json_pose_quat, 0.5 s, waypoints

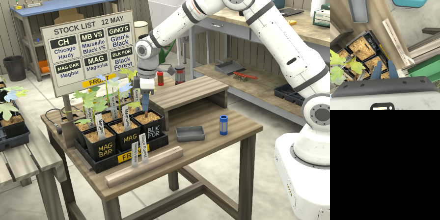R 606 -252 230, 14 -2 -99, -16 99 -5, 18. Base. Camera 446 947 822, 7 -89 -45, -100 -4 -7
{"arm": {"position": [0.606, -0.252, 0.230], "rotation": [0.068, -0.082, 0.994, -0.017], "gripper": 0.018}, "base": [0.000, 0.000, 0.000]}

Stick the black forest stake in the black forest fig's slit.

{"arm": {"position": [0.615, -0.206, 0.230], "rotation": [0.010, -0.253, 0.967, 0.011]}, "base": [-0.001, 0.000, 0.000]}
